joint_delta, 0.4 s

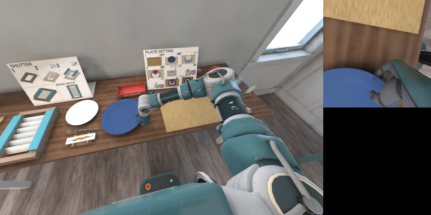R joints 79 24 -112 98 -111 54 23, 504 56 50, 39 66 -64, -31 -56 -77, 24, tips 15 28 124, 24 67 126, 6 67 126, -10 40 66, -22 39 60. Torso joints 759. Base. Camera 125 -18 670, 56 -12 -82, -21 -98 0

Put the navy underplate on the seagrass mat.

R486549513547429436528495t500504500i500500500m500500499r500501499l500500500 B500500500
